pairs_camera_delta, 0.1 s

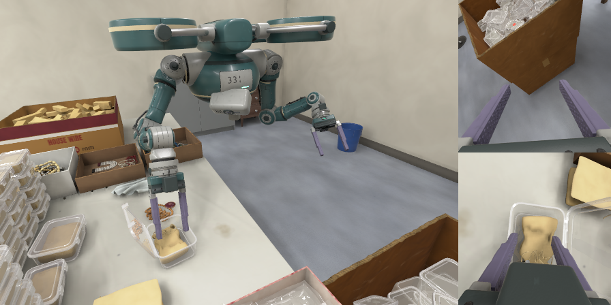R -140 191 588, 13 99 0, -85 11 -51, 55. L 397 -10 905, 16 92 -37, -96 23 14, 80. Camera 471, -4 -90 -42

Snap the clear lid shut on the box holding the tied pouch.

R: position x=+0 y=-24 z=-9 rotation rx=+0.1 ry=+0.0 rz=-0.1 | L: position x=+0 y=+0 z=+0
